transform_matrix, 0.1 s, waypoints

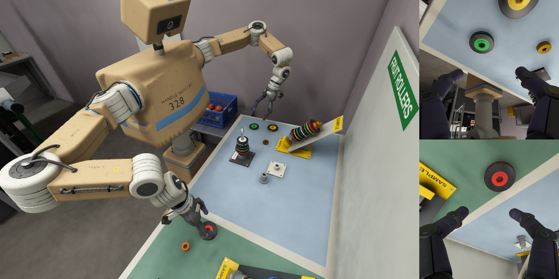R 377 -340 106, 25 24 -94, -71 70 0, 61, tips 0 -39 146, 0 38 147. L 319 320 103, -30 -37 -88, 78 -62 -1, 78, tips 0 48 146, 0 -47 147. Base. Camera 587 -558 704, -44 62 -65, 86 50 -11
right matrix: -0.659 -0.711 0.245 0.377 -0.668 0.703 0.243 -0.340 -0.345 -0.004 -0.939 0.106; gripper: 0.061; thumb: 0.000 -0.039 0.146; index: 0.000 0.038 0.147
left matrix: 0.546 0.782 -0.302 0.319 0.689 -0.624 -0.369 0.320 -0.476 -0.007 -0.879 0.103; gripper: 0.078; thumb: 0.000 0.048 0.146; index: 0.000 -0.047 0.147
base: 0.000 0.000 0.000

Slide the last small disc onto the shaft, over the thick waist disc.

right matrix: -0.656 -0.714 0.247 0.377 -0.670 0.701 0.246 -0.340 -0.349 -0.004 -0.937 0.106
left matrix: 0.496 0.818 -0.290 0.304 0.709 -0.575 -0.409 0.328 -0.501 -0.003 -0.865 0.061; gripper: 0.079; index: 0.000 -0.048 0.147
base: 0.000 0.000 -0.001
